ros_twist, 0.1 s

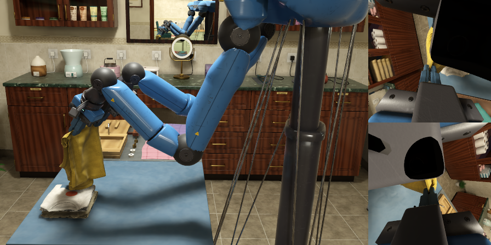R 564 172 264, 62 6 -79, 79 -12 61, 4. L 582 273 264, 59 -13 -79, -79 11 -61, 6. Base. Camera -102 1226 644, 30 -91 -30, -95 -32 2

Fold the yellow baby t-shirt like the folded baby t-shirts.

right_twist: {linear: {x: -0.121, y: -0.062, z: -0.020}, angular: {x: 0.09, y: 0.12, z: -0.51}}
right_gripper: {position: 0.000}
left_twist: {linear: {x: -0.074, y: -0.069, z: -0.022}, angular: {x: 0.00, y: 0.14, z: -0.53}}
left_gripper: {position: 0.007}
cmd_vel: {linear: {x: 0.000, y: 0.000}, angular: {z: 0.00}}
